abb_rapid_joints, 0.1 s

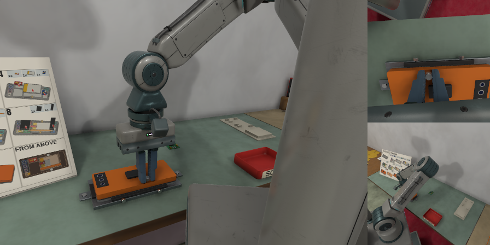R joints -3 50 72 134 -68 53 -88, 233 311 43, 0 -1 -100, -51 86 -1, 10. Torso joints 482. Base. Camera -197 232 325, 94 1 -34, 3 -100 5
MoveAbsJ [-3.4,50.2,71.9,133.6,-67.7,52.6,-88.1], vmax, fine, tool0;
g_MoveTo 10.5;
Set_torso [482.1];
Set_base [0.0,0.0,0.0];

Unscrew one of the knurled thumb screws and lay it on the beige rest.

MoveAbsJ [-3.2,50.0,72.3,133.7,-67.3,52.7,-88.2], vmax, fine, tool0;
g_MoveTo 6.3;
